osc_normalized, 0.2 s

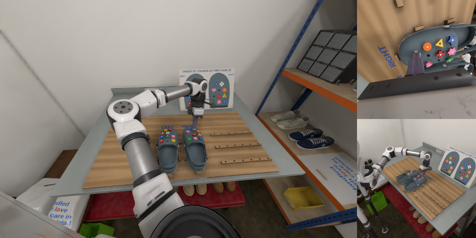R 729 87 99, -25 -4 -97, -90 -37 25, 0. Base. Camera 250 26 571, 71 23 -66, 31 -95 0

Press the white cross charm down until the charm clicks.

[0.014, 0.028, 0.178, 0.013, -0.056, 0.004, 0.40, 0.000, 0.000, 0.000]
